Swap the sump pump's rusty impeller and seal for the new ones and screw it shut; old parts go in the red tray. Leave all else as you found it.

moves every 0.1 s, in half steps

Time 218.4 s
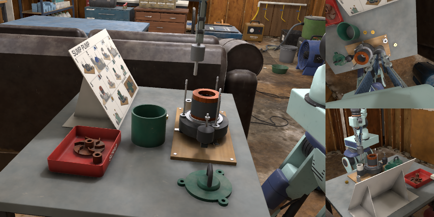C524 R531542505500600501509499600011e588447442

R519484399
R519490402
R518494407
R516500423
R510518442
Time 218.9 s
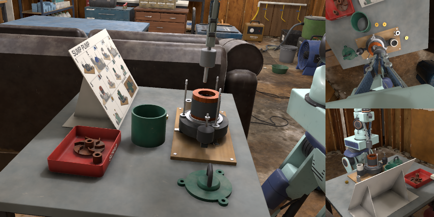C524 R537541481500600501509499600011e613443446

R506538465
R502556485
R500562497
R500556500
R500544500
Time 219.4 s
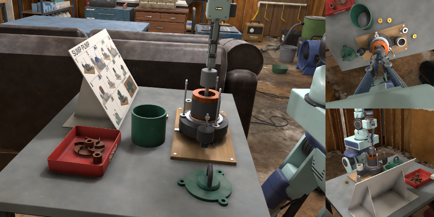C524 R537556476500600500509500600011e607443443

R500524500
hold
hold
hold
hold
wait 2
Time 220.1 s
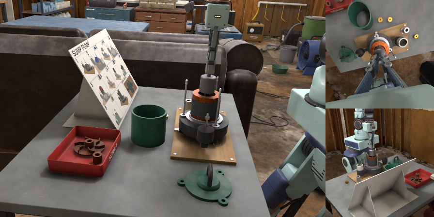C524 R537560476500600500509500600011e604444442

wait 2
R503498500
R503500500
R501504499
R500506500
R500508500
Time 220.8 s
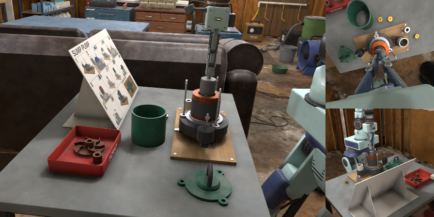C524 R538562476500600500509500600011e603444441

R500506500
R501506499
R500508500
R500508500e485502489
R500506500
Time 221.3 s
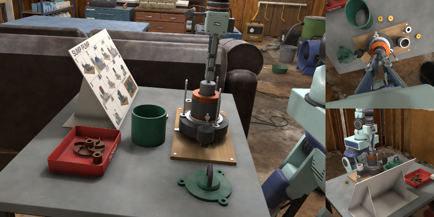C524 R538565476500600500509500600011e600444440

R501506499
R501506501
R500506500
R500506500
R500508500
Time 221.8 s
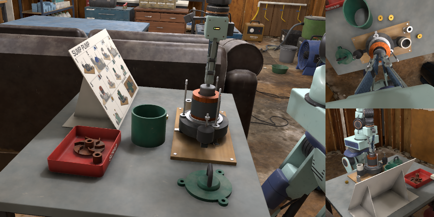C524 R538568476500600500509500600011e597445438

R500508500
R500506500
R500506500
R500506500
R501508501
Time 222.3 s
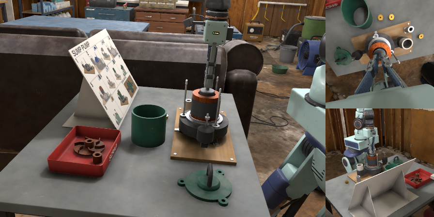C524 R538571476500600500509500600011e594445437

R500508500
R501506499
R501506499
R500506500
R499506501
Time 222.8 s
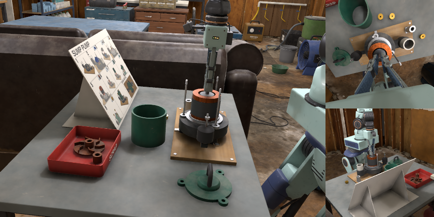C524 R538574476500600500509500600011e591446436

R500506500
hold
hold
R500496500
hold
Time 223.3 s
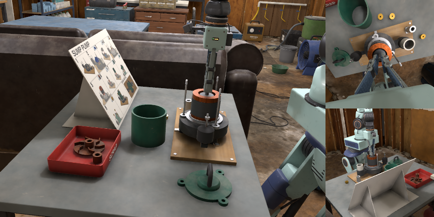C524 R538575476500600500509500600011e591446436

hold
hold
hold
hold
R500500500500500500523
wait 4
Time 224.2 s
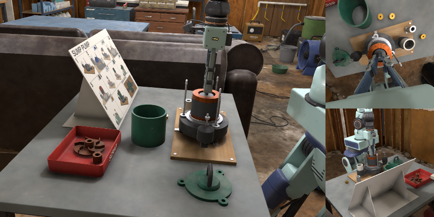C524 R537575476500600500509500600022e590447436

hold
hold
hold
R501484499
R501456499
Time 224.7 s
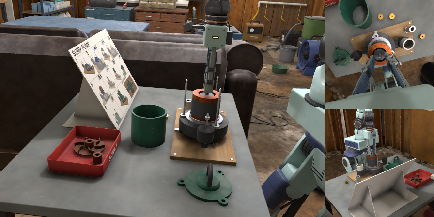C524 R538572476500600500509500600034e591446437

R494434500
R485432498
R464448493500500500540
R438472489500500500540
R417496483500500500540
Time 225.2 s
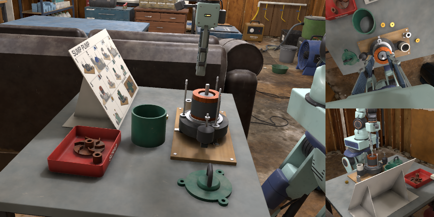C524 R528559474500600500509500600052e596445437

R402512481500500500540
R396520481500500500540
R397528483500500500540
R406542483500500500540e411550476
R419560485500500503535e416554482
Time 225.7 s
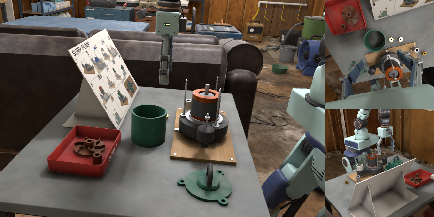C524 R502568469501600500509500600122e570456429

R434578487
R456584494
R476576497
R489558499
R497536500
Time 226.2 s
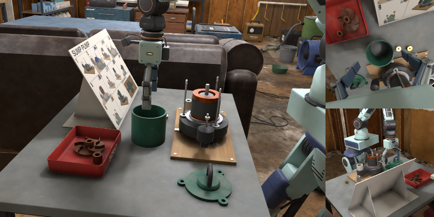C524 R493587467500600500509500600135e555468428

hold
hold
hold
R500500500
hold
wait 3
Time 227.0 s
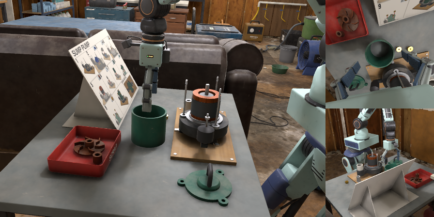C524 R493587467500600500509500600135e555468428

R500522500
R500542500
R500550500
R499544501
R500528500
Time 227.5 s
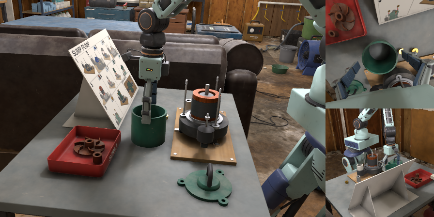C524 R493598467500600500509500600135e551472429

R500512500
R501504499
R500502500
hold
R500500500500500500463
hold
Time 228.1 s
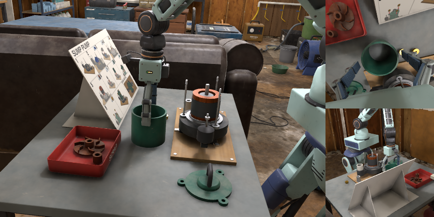C524 R493599467500600500509500600134e550473429

hold
hold
hold
hold
hold
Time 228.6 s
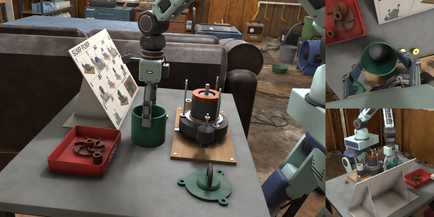C524 R493599467500600500509500600109e550473429

hold
hold
hold
R500492500
R500480500
R500448500e520480490
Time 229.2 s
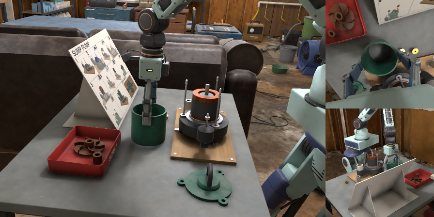C524 R493596467500600500509500600109e551472429

R500418500
R500396500
R500392500
R501390501
R504392502
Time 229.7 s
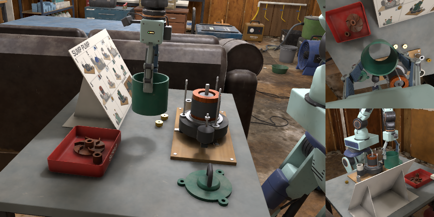C524 R493569467500600500509500600109e562462428

R515396502
R528398504e551466502
R549410509
R569424513
R586448517
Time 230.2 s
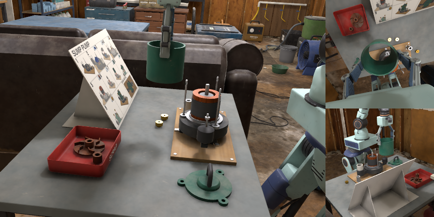C524 R506545470499600501509500600109e579451430

R595462519
R600476517
R601482519
R594494517
R579506515
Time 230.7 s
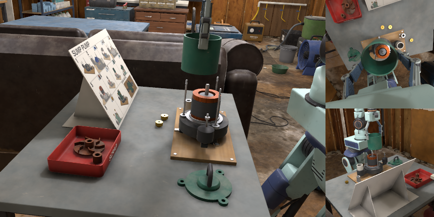C524 R531541475499600500509500600109e608443443

R555530510
R532552506
R514566501
R503566500
R500566500
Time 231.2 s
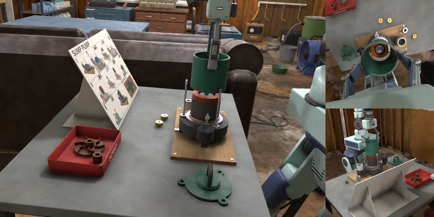C524 R538556476500600500509500600109e609443444

R500566500
R500568500
R499564501
R499554501
R500542500e454512482
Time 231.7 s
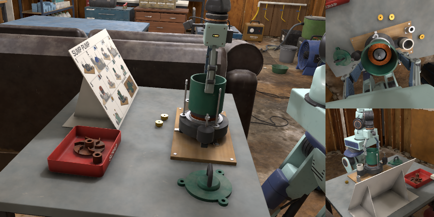C524 R537574476500600500509500600109e593446437

R501522499e472508487
Re492502497
hold
hold
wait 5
R500500500
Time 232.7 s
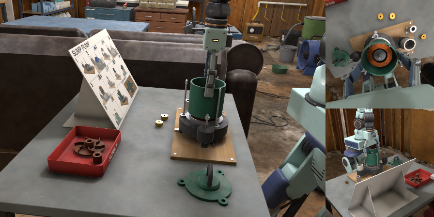C524 R538576476500600500509500600109e589447435

R500504500
R500506500
R500508500
R501510501
R501510501
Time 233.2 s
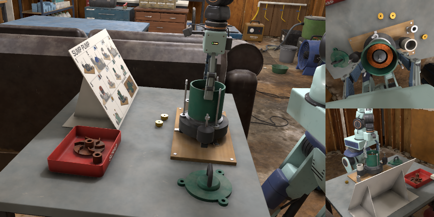C524 R538578476500600500509500600109e587448435

R500508500
R499506499
R500502500
hold
hold
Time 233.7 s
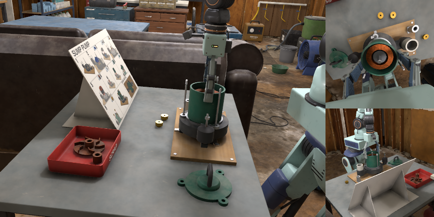C524 R538580476500600500509500600109e585448435

R500500500
R500502500500500500527
hold
hold
hold
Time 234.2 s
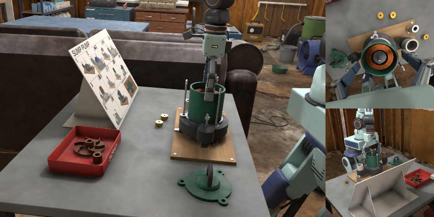C524 R538580476500600500509500600136e585448435

hold
hold
R500496500
R500478500
R500456497
R501432489
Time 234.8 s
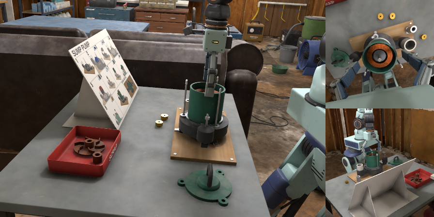C524 R538575476499600500509500600136e590447436

R500422476499498499460
R498436459499486499460
R497466443500470500460
R495494423501442499460
R494512408500420497460
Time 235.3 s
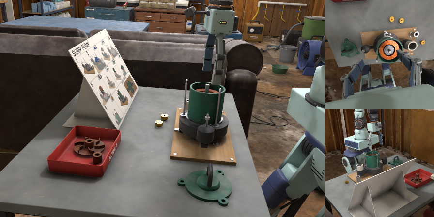C524 R537562463500600501484499599105e607443442

R493526401499420499460
R494532395500424500460
R495534394500426500462
R494534392497426500500
R492534396497426500500
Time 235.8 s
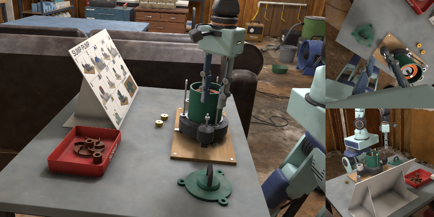C524 R536571435500600501422500563038e602444435

R492538399499424501500
R494546411499428501500
R496558425497438500500
R495572445497464500500e448528440
R495582462
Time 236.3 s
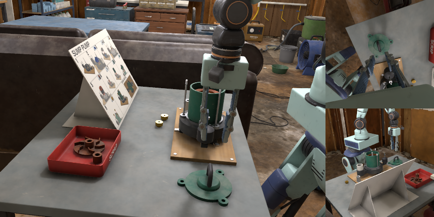C524 R535585413500600500400500510038e591448420

R497570479
R499546496
R500520503
hold
R500500500
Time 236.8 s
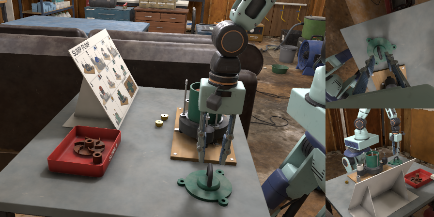C524 R534596410500600500400500509038e583453414

hold
R500500500
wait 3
R500516500
R500532500
R500534500
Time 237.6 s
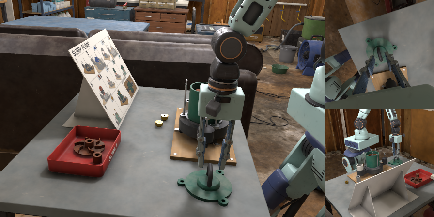C524 R534600410500600500400500510038e580455413

R500528500
R500520500
R500512500
R500506500
hold
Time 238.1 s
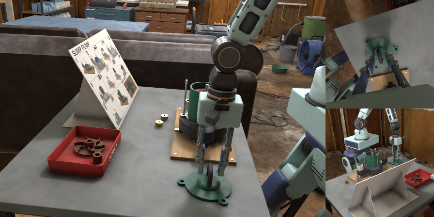C524 R534604410500600500400500510038e576457412

hold
R500498500500500500462
hold
R500500500
hold
hold
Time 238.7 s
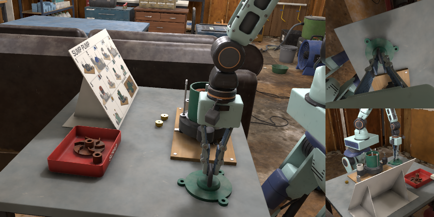C524 R534604410500600500400500510011e576457412

hold
hold
hold
hold
hold
R500492500
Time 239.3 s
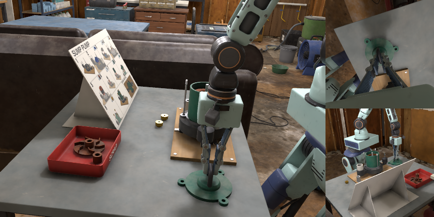C524 R534604410500600500400500510011e576457412

R500480500
R500446500
R500412500
R500392500
R500386500
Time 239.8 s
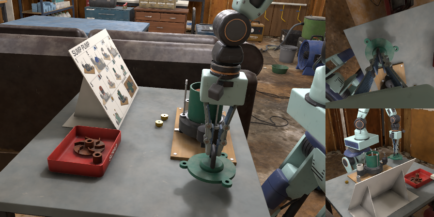C524 R534588410500600500400500510011e590449419

R500384503
R500384508
R502390526501502499500
R502400547
R505422574
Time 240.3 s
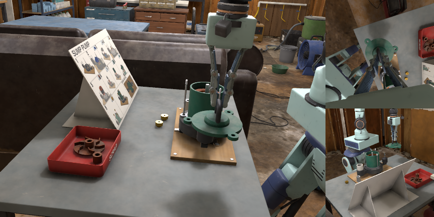C524 R535558416500600500401500510011e607443437

R504446596
R506472608
R506488614
R505496612e513502523
R505496612
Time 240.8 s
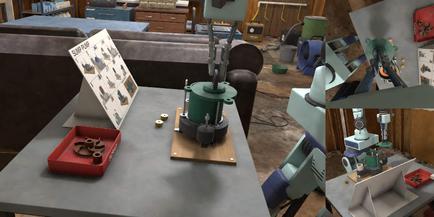C524 R536551444500600499401500510011e615443447

R507498615503498500500
R507498615
R504498599
R505502585
R502512555
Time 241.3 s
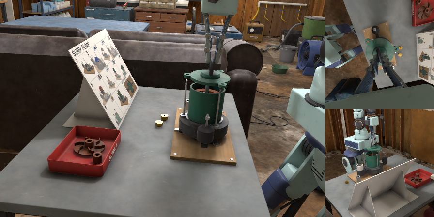C524 R537551472500600499400500510011e612443446

R500520530
R498514510
hold
hold
hold
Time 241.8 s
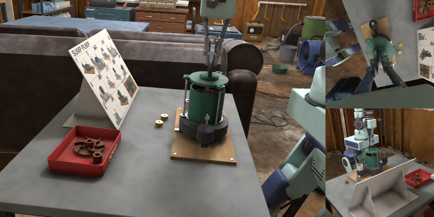C524 R537554476500600500400500510011e609443444

hold
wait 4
R501500499500498500500
R503504497500494500500
R502508496
R501510499500498500500
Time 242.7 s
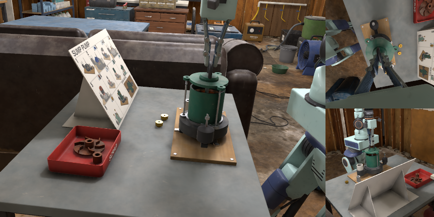C524 R537555475500600500400500507011e608443444

R501512499
R501510499
R501510499
R501508499
R499508499
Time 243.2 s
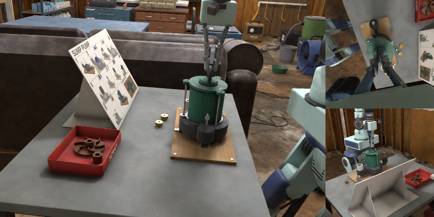C524 R538558476500600500400500507011e606443442

R499510499
R500510500
R501512499
R501496499
R502494496
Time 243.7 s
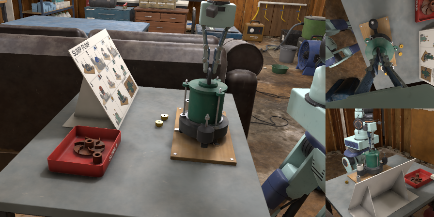C524 R537559476500600500400500508011e604443441

hold
hold
hold
hold
R502488496
R502480496
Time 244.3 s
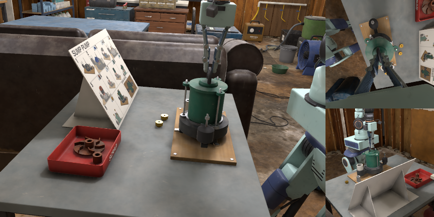C524 R537559476500600501400500508011e605443442

R503484497
hold
hold
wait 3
R500498497
R500502497499502499500
